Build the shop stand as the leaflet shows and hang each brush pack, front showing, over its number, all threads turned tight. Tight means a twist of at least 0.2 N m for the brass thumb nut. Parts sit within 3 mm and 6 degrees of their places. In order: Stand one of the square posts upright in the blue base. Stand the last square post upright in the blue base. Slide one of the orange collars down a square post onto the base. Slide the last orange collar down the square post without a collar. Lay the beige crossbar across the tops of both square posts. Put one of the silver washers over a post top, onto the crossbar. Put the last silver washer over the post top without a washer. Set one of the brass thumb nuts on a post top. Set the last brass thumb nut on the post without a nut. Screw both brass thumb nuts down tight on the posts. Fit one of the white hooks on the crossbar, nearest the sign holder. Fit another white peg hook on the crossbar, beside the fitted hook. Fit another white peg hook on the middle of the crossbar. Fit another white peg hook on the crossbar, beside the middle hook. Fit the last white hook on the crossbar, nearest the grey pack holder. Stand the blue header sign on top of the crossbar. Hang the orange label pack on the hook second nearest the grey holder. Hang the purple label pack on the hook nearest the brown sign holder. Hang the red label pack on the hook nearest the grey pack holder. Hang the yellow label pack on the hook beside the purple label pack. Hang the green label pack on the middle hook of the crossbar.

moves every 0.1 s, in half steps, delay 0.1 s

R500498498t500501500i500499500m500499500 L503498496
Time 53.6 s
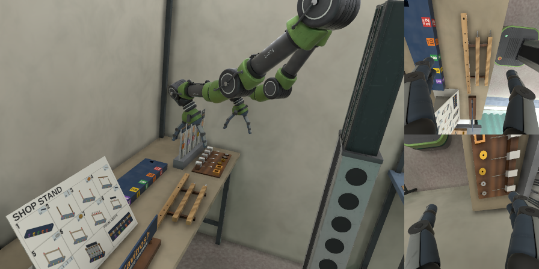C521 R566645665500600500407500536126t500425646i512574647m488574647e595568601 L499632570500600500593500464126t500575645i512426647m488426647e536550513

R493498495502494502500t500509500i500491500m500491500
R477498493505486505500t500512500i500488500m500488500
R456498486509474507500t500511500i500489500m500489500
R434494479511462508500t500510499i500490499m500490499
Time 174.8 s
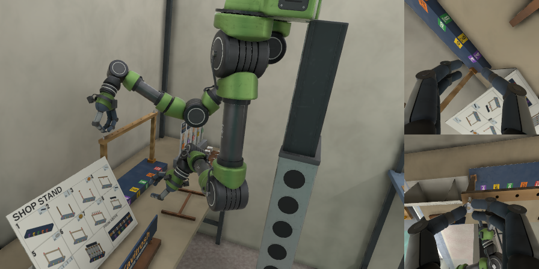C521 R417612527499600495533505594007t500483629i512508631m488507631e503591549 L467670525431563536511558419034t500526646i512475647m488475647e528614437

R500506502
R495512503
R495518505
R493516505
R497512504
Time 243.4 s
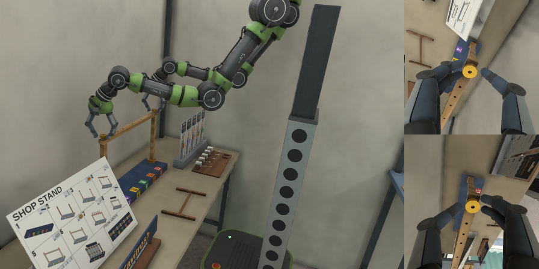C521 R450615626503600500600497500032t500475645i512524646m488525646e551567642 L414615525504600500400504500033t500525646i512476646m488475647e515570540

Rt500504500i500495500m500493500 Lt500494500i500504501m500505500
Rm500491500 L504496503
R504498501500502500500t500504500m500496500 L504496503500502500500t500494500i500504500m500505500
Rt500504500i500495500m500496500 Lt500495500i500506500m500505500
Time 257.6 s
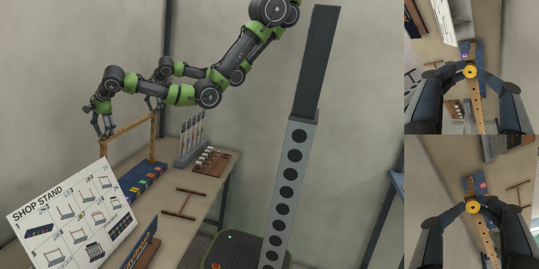C521 R450616627504600497579495439018t500482645i512517646m488517646e547564638 L414615526504600497422505562016t500516645i512483646m488483646e511568537

R505496505502620502500m500492498 L506496503502624500500
R508496503502618502500 L508496503500624500500
R506498503502616500500t500506498m500493498 L508496501500620500500t500492497i500507498m500507498
R506498501500600500500t500504499i500497499m500494498 L506496499502602500500t500497499i500502499m500502499
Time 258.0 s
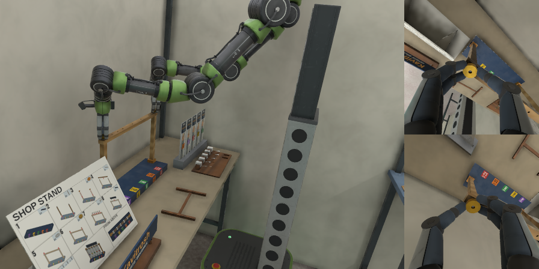C521 R450616627500600496521496402017t500483645i512517646m488517647e539557635 L415615526500600496482504598016t500516645i512483646m488483646e503562534

R504498501500574500500t500502499i500498499m500496499 L504496499502576498500t500501500i500499500m500499500
R504498503500526500500t500501500i500499500m500499500 L504496501500528498500t500502500i500498500m500498500
R504496503500480500500t500499500i500501500m500501500 L504496503500480500500t500503500i500497500m500496500
R503496505500434500500t500498500i500502500m500502500 L504496503498432500500t500503500i500496500m500495500
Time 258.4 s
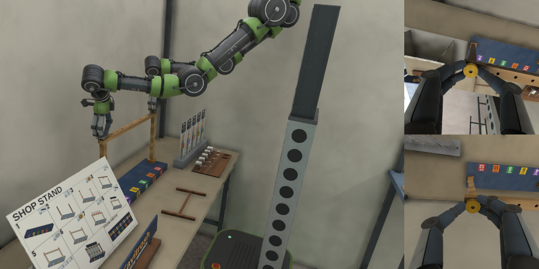C521 R450616627499600496485496401019t500482645i512517646m488518647e532550633 L415615526499600497520503598021t500519645i512481647m488482646e496556532

R504496503500404500500t500497500i500503500m500503500 L504496503500400500500t500506500i500495500m500494500
R502498502500386500500t500496500i500504500m500505500 L502496502500382500500
R500498502500380500500t500495500i500505500m500506500 L500496502500378502500i500497500
R498498502500378502500 L498496502500376502500
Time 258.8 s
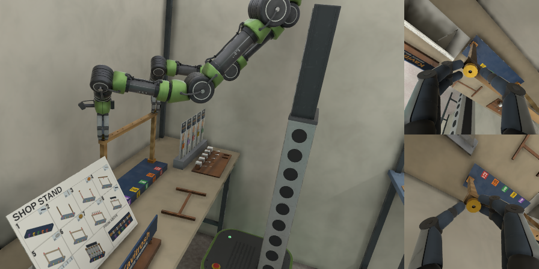C521 R450615627502600496538496408026t500478645i512521646m488522647e539557635 L415615526502600496464504593031t500525645i512477647m488476646e503562533

R498498500500378502500t500497500m500502499 L498498500500376502500
R500498498500378502500 L498498500500376502500
R502498498500382502500 L500498498500380502500
R504500501500400502500 L502498500500396502500
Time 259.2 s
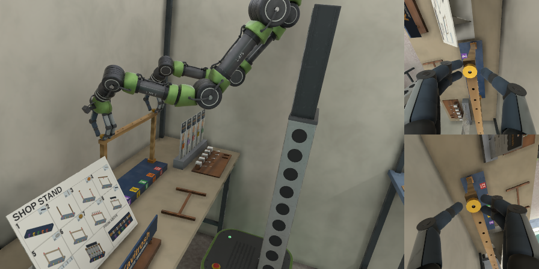C521 R449615627504600498590495456032t500475645i512524647m488525646e547564638 L414615526504600498411505545033t500525645i512476647m488476646e511568537

R504500501500422502500 L506498499500418502500
R504500501500452502500 L504498501500450502500
hold
hold
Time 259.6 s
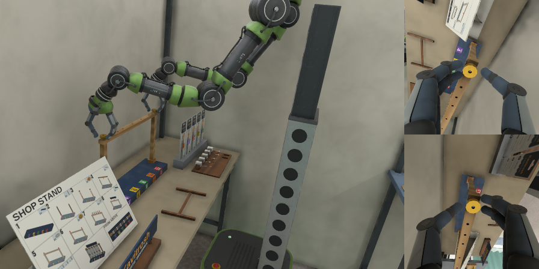C521 R449616626504600500600496498033t500475645i512525647m488525646e550567642 L414615525504600500400504502033t500525645i512476647m488476646e515570540

hold
hold
R504496503t500503501i500496500m500497501 Lt500496500i500504500m500503500
Rt500511501i500488500m500489501 L506498503t500489500i500512500m500511500
R504496501500502500500t500511500 Lt500489500
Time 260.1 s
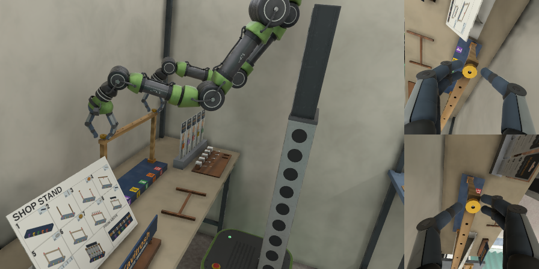C521 R450616626504600500600496500032t500475645i512524647m488524646e550567642 L414615525504600500400504500032t500525645i512476647m488476646e515570540

Rt500503499i500497499m500497499 L504498503500502500500t500498500i500502500m500501500
Rt500509495i500494497m500492496 Lt500492496i500506497m500505498
R502498500500504502500t500518492i500488495m500486494 L502498502500504500500t500484492i500512494m500511495
R502496502500514502500t500522489i500484493m500483493 L502496502500514500500t500482492i500514494m500514495
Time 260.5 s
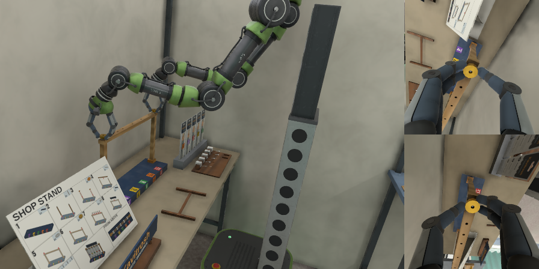C521 R450615626504600500600496499019t500482645i512517646m488518647e550567642 L415615526504600500400504501019t500518645i512482647m488482646e515570540

R502496502500526502500t500520491i500484494 L502494502500526502500t500488495i500511496m500510497
R502494502500544500500t500520491i500483494m500483494 L504494503500546502500t500487495i500512496m500511496
R502494502500562500500m500482493 L504494503500564500500t500486495
R504496503500574500500 L504496503500576500500t500484494i500514495m500513496
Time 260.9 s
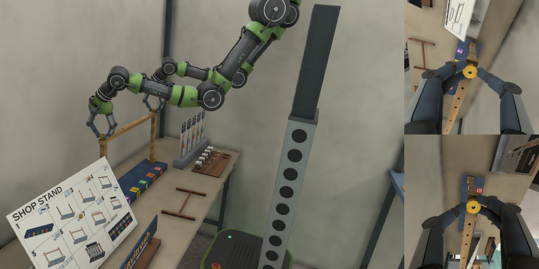C521 R449616626503600499599496486015t500484644i512516646m488517646e550567641 L414615526504600499401504514016t500516644i512484646m488483646e515570540

R504496503502578500500i500484493 L503496505502580500500t500483492i500515494m500514495
R504496503502578500500 L504496503502580500500t500481491i500517493m500516494
R504496503502576500500 L504496503502578500500
R504498503500566502500 L504496503500568500500
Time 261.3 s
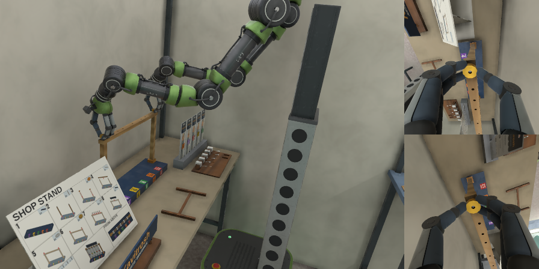C521 R450615627503600498583496445015t500484644i512515646m488517646e547564638 L414615526503600498417504556015t500516644i512484646m488483646e512568537

R504498503500552502500 L504496501500554502500
R504498501500532500500 L506496501500534500500
R504496501
hold
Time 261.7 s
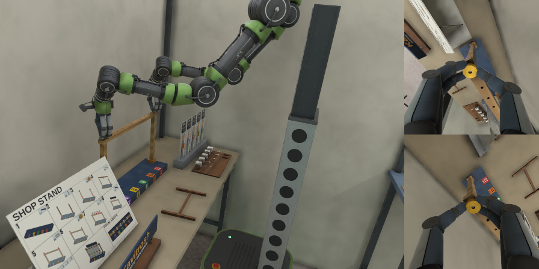C521 R450615627502600497561496421015t500484644i512515646m488517646e544562636 L415615526502600497441504581015t500516644i512484646m488484646e508565535

hold
hold
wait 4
R504496503500512502500 L504494501500512502500
R504496503500524502500 L506494501500524500500
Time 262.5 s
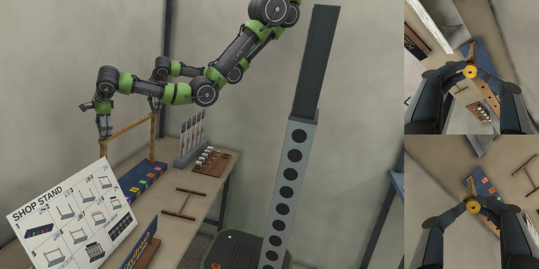C521 R450615627503600497560496420015t500484644i512515646m488517646e543561636 L415615526502600497443504582015t500516644i512484646m488484646e508565535

R504496503500542500500 L506494501500542500500
R504496503502552500500 L506494501500552500500
R504496503502552500500 L504496501500552500500
R504496503502544500500 L504496501500542500500
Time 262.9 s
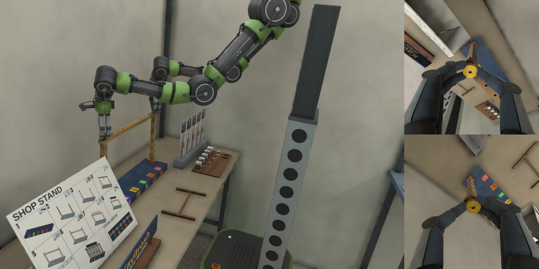C521 R450615627502600497543496410015t500484644i512515646m488517646e541559635 L415615526501600496459504591015t500516644i512484646m488484646e506563534

R504496503500528500500 L504496501500526500500
L504494501500514500500
hold
hold
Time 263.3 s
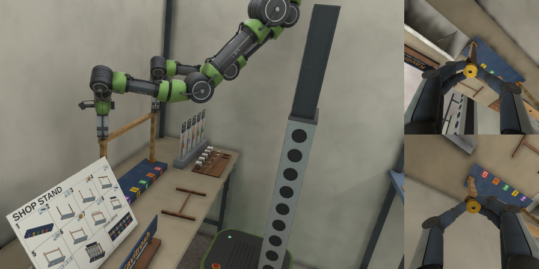C521 R450615627501600497526497403015t500484644i512515646m488517646e538557634 L415615526501600496477504597015t500516644i512483646m488485646e503561533

hold
L504496501500512500500
L504496501500524500500
L504494501500542500500
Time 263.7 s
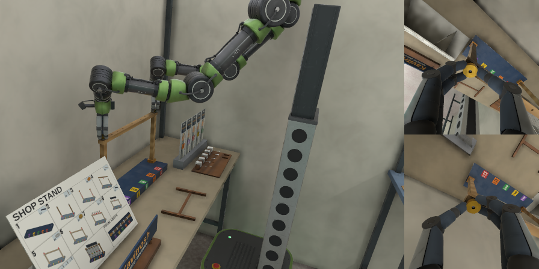C521 R450615627501600497526497403015t500484644i512515646m488517646e538557634 L415615526501600496480504598015t500516644i512483646m488485646e503561533

Rt500519492i500484493 L504494501500552500500
L504494501500552500500
L504496501500544500500
R504496501 L504496499500528500500
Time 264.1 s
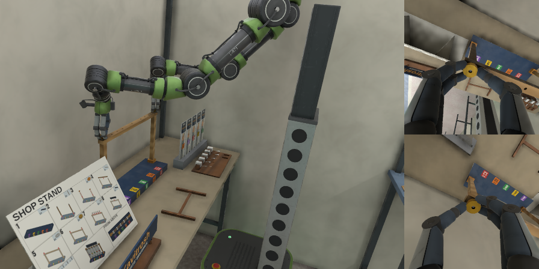C521 R450615627501600497526497403015t500484644i512515646m488517646e538557634 L415615526500600496507504600015t500516644i512483646m488485646e499558532

hold
hold
hold
hold
R504496503500512500500
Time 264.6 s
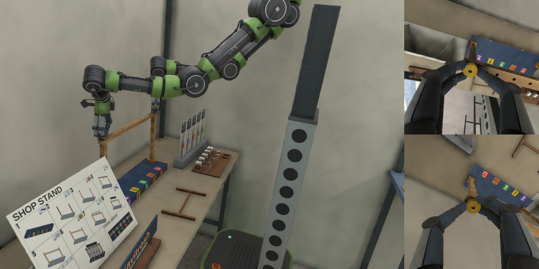C521 R450615627501600497526497403015t500484644i512515646m488517646e538557634 L415615526500600497515503599016t500517644i512483646m488485646e497556532

R504496503500526500500
R504496503500542500500
R504496503500554500500
R506496503500552500500
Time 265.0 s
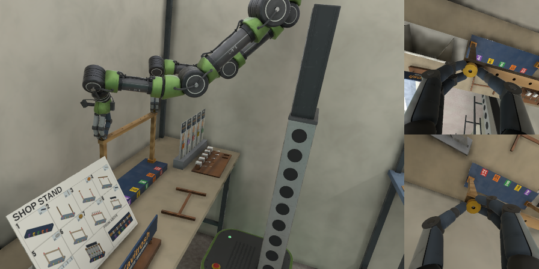C521 R450615627501600497511497401015t500484644i512515646m488517646e536555634 L415615526500600497515503599016t500517644i512483646m488486645e497556532

R506496501500544500500
L504494501
R504496501500514500500t500519492m500480492 Li500519492m500513494
Ri500487495
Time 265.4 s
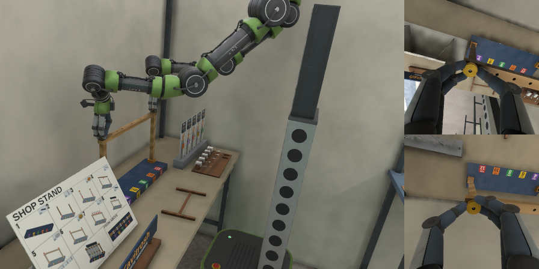C521 R450615627500600497488497401014t500484644i512513645m488519647e532551633 L415615526500600497515503599016t500517644i512483646m488486645e497556532

R502496502
R502496502500500502500m500479491
hold
hold
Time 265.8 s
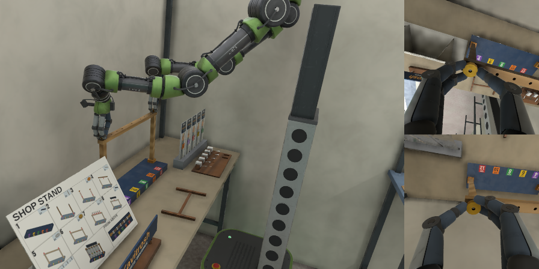C521 R450615627500600497486497401014t500484644i512512645m488519647e532550633 L415615526500600497515503599016t500517644i512483646m488486645e497556532

hold
R502496502500510500500
R504496503500522500500
R504496503500540500500
R504496503500552500500
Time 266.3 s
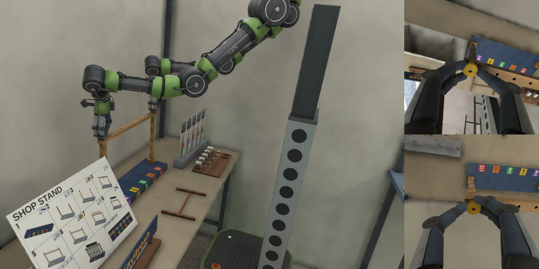C521 R450615627500600497482497402014t500485644i512512645m488519647e531550633 L415615526500600497515503599016t500517644i512483646m488486645e497556532

R504496503500550500500t500517492i500490495m500477490
R502496502500542500500
R502496502500526502500
Ri500493497m500475490
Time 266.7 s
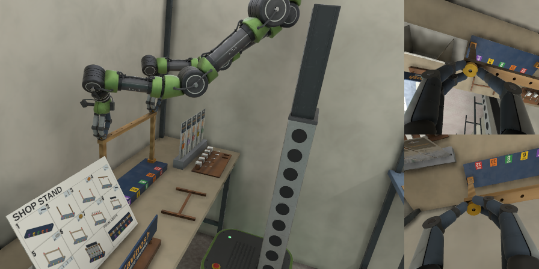C521 R451615626499600497456497410012t500485644i512509644m488520647e527545633 L415615526499600497515503599016t500517644i512483646m488486645e497556532

R503496505500506502500
hold
hold
R501496504
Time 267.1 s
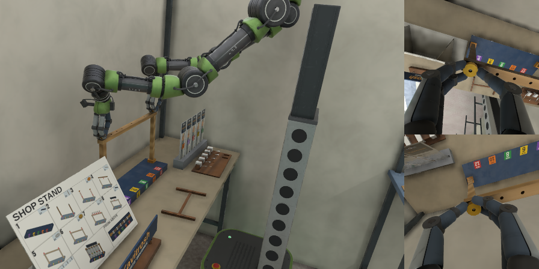C521 R451615626499600497451497413012t500485644i512509644m488520647e527544633 L415615526499600497516503599016t500517644i512483646m488486645e497556532

Rt500509497i500497499m500487496
Rt500500501i500500501m500499500
Rt500498500i500502500m500501500
Rt500497500i500503500m500502500
Rt500497499i500504499m500503499
Rt500492500i500513501m500507500
R501496504500496500500t500491501i500518502m500509500
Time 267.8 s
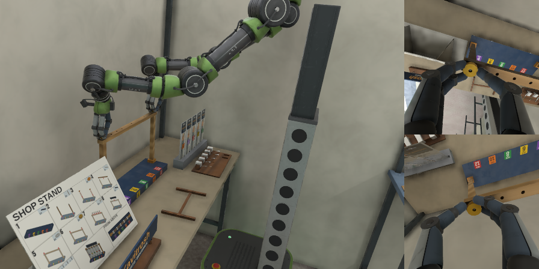C521 R451615627499600497451497413019t500482644i512511644m488524647e526544633 L415615526499600497516503599015t500517644i512483646m488486645e497556532

R500496502500484500500t500492501i500520502m500507500
R504498501500468500500t500495501i500513501m500501500
R504498501500452500500i500503501m500497500
R506498501500442500500i500498501
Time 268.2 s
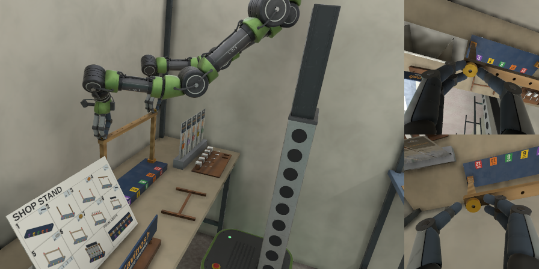C521 R450615627499600497460497408041t500473645i512531646m488531647e527544633 L415615526500600497515503599016t500517644i512483646m488486645e497556532

R504498501500438500500t500499500
R504498501500436502500i500498500
R502496502500436502500
R504498503500436502500
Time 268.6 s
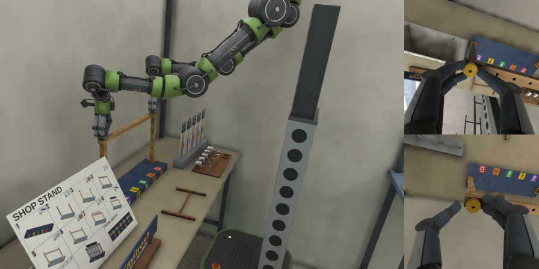C521 R450615627500600496496496400039t500472645i512528647m488528647e532551633 L415615526500600497515503599016t500517644i512483646m488486645e497556532

R502498502500436500500
R502500500500440500500
R502498500500452500500
R504498501500466502500t500508500i500491500m500491500
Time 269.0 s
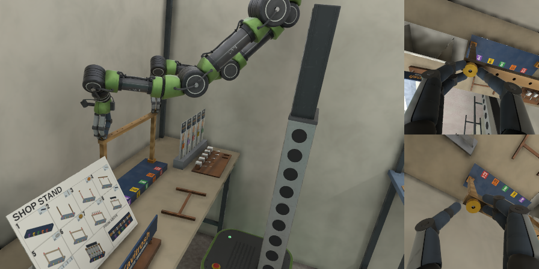C521 R450615627502600497533496406039t500472645i512528647m488528647e538557634 L415615526500600497515503599016t500517644i512483646m488486645e497556532

R504498501t500501500i500498500m500498500
Rt500506499i500495499m500495499
Rt500505500i500494500m500494500 Lt500481492i500520491m500512495
Rt500505500i500495500m500494500
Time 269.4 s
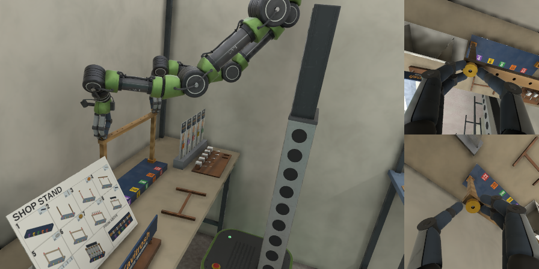C521 R450615627502600497543496410030t500476645i512523646m488523647e541559635 L415615526500600497515503599016t500517644i512483646m488486645e497556532

Rt500504500i500496500m500495500
Rt500502500m500499500
Rt500504499i500497499m500496499
Rt500506498i500495499m500494498
R504500501t500504498i500497499m500495498
Rt500505498i500496499m500493498
R504502501t500506498i500496499m500492498
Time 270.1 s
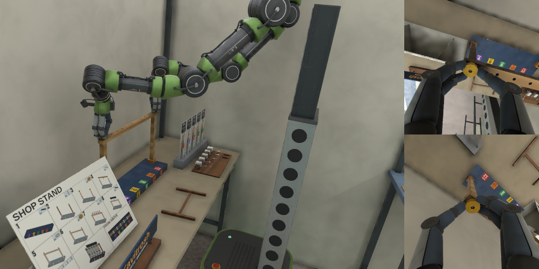C521 R450615627501600497543496410019t500482645i512517646m488518647e541559635 L415615526500600497515503599016t500517644i512483646m488486645e497556532

Rt500507498i500495499
hold
Rt500508497m500492497
Rt500507498
Rt500508497
Rt500508498
Rt500507498m500494498 Lt500485494i500515494m500509496
Rt500502500i500499500m500498500 Lt500495498i500505498m500503499
Rt500499500i500501500m500501500 Lt500501500i500499500m500499500
Rt500498500i500502500m500502500 Lt500502500i500498500m500498500
Rt500497500i500504500m500503500 Lt500503500i500497500m500496500
Rt500496500i500505500m500504500 Lt500503500i500496500m500495500
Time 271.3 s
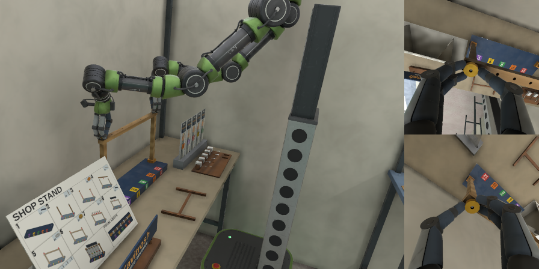C521 R450616627501600497543496410020t500480645i512517646m488519647e541559635 L415615526500600497515503599020t500520645i512481646m488485646e497556532

Rt500492500i500508500m500507500 L504498501500502500500t500507500i500493500m500490500
Rt500494500i500507500 Lt500507501m500492501
Lt500505501m500494501
hold
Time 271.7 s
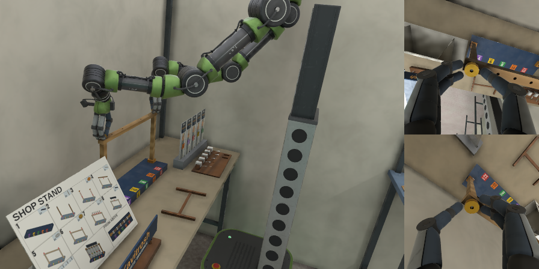C521 R450616626502600497543496410033t500474645i512523646m488525647e541559635 L415615526500600497516503599033t500526645i512476646m488477646e497556532

R504496503 L504494503
R504480503 L504480503500498500500m500499500
R504462503500496500500 L504462503500496500500
R502454500500484500500 L504456503500484502500
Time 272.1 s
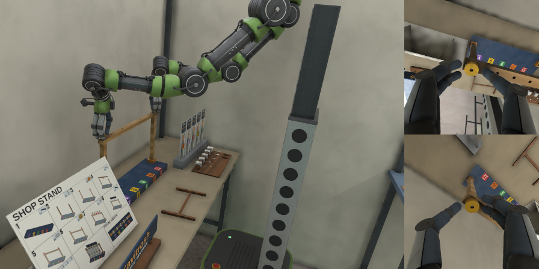C521 R450614627501600497543496410037t500473645i512526646m488526647e541559635 L415613526500600497516503599037t500528646i512474646m488474646e497556532

R504456503500472500500t500497500i500504500m500503500 L506458503500474502500t500503500i500496500m500497500
R508462515502468502500 L511468510497478510500m500497500
R516468532504470503500 L519476521493494521500
R528480558507470507500 L536488535485514532500i500499500
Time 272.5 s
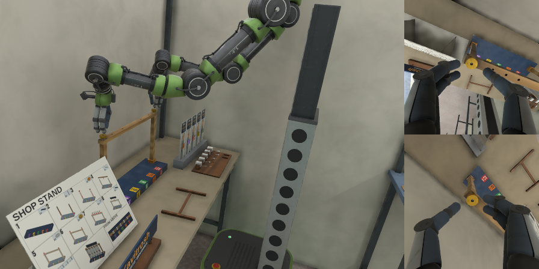C521 R450607628502600498556497417042t500470645i512529646m488529647e542561636 L416607527497600495504505600042t500530646i512471646m488472646e500558533

R539494580511470510500 L550494545483530538500
R551510598514468512500 L562502551480542540500
R556520607516468512500 L569510554480550540500
R560526609518468513500 L571518554479556535500
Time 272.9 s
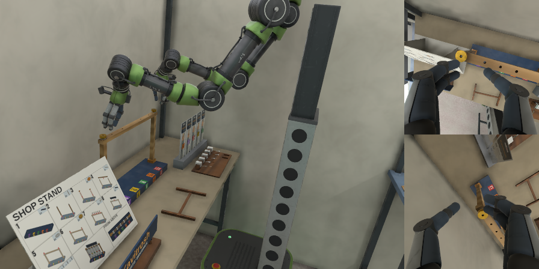C521 R456607641496600504570505428043t500470645i512530646m488529647e552568641 L423606534474596488519517597043t500531646i512470646m488471646e515570539

R560528607518468513500 L571526554479558531500
R562528606518468513500 L567532554480560528500
R562528606520468513500 L565536555480560526500
R563526602520472515500 L563538555481562522500
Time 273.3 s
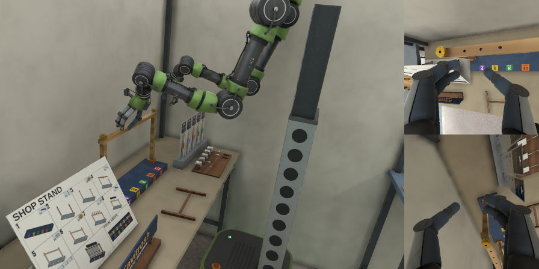C521 R466611660487598513581518444043t500470645i512530646m488529647e570577648 L434611543452587490546534582043t500531646i512470646m488471646e534578544

R560522595518474513500 L561538555481564520500
R552518578514480512500 L559540555481564518500
R538514560513484508500 L555540554482564516500
R523508536 L551538554480564513500
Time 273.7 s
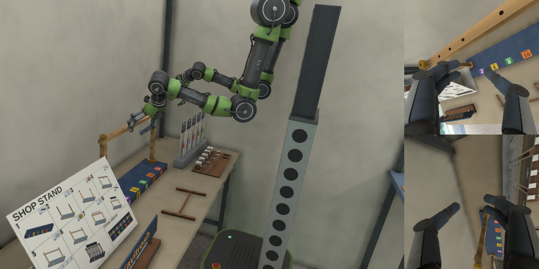C521 R475615676478595520587529459043t500470645i512530646m488529647e587581652 L444618553440580501567549556043t500531646i512470646m488471646e548581547

R510502516506496503500 L549536553480566513500
L547536553480566511500
L547536551480566511500
L545534551480566511500
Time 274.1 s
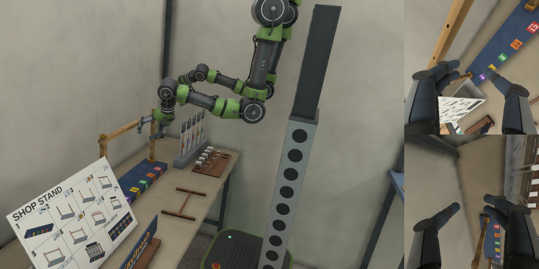C521 R477616679476594522587531463043t500470645i512530646m488529647e591581652 L452624562437576516578559521043t500531646i512470646m488471646e558582548

L544532548483562510500
L532520535487544506500
L518510517
hold
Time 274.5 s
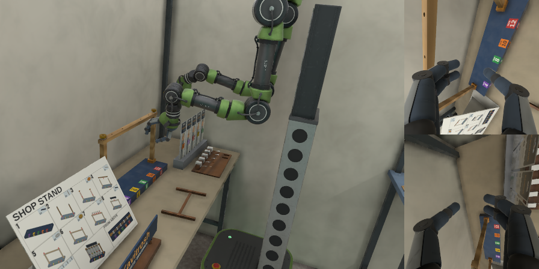C521 R477616679475594522587532463043t500470645i512530646m488529647e591581652 L458629570441575528576564489043t500531646i512470646m488471646e564582548

hold
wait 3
R502500498 L500500500
R502502498
hold
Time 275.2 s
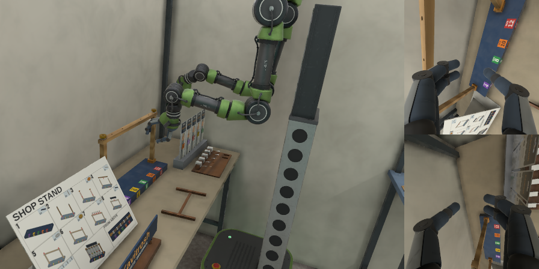C521 R477616679476594522587532463043t500470645i512530646m488529647e591581652 L458629570441575529576564488043t500531646i512470646m488471646e564582548

R502500500
hold
hold
L516510516494522503500
L528522532487544506500
